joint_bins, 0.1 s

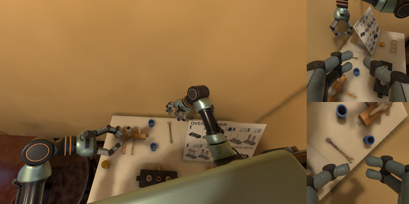R joints 5 13 109 32 -101 -28, 468 -215 249, 16 33 -93, 76 56 33, 24, tips 0 -21 129, 12 20 131, -12 20 131. L joints -15 21 137 77 -84 29, 332 73 400, 11 -88 -47, -99 -7 -11, 18, tips 0 18 145, 12 -17 146, -12 -17 146. Torso joints 930. Base. Head -13 53. Camera 125 -17 884, 58 -14 -80, -23 -97 0

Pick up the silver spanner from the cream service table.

129 120 113 110 136 100 49 128 128 128 128 128 128 128 128 128 128 128 128 128 128 128 36 128 128 128 128 128 128 128 128 128 128 128 128 128 128 128
